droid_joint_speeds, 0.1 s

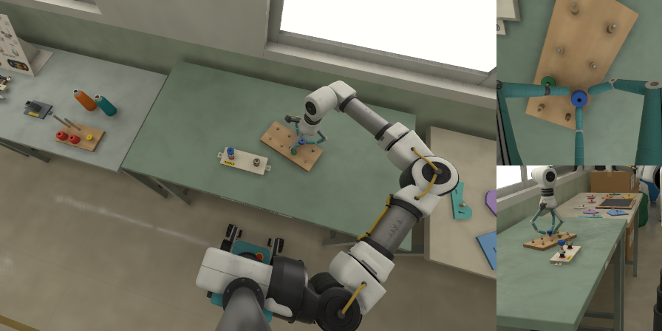R joints 106 31 -106 84 -79 81 -102, 583 -83 910, 0 0 -100, 89 -46 0, 36, tips 0 -24 167, 21 12 168, -21 12 167. Torso joints 305. Camera 94 9 1804, 34 10 -93, 28 -96 0

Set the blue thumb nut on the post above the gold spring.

[0.00, 0.00, 0.00, 0.00, 0.00, 0.00, 0.00, 0.83, 0.000, 0.045, 0.001, -0.050, -0.031, 0.001, 0.042, -0.024, 0.001, 0.000]
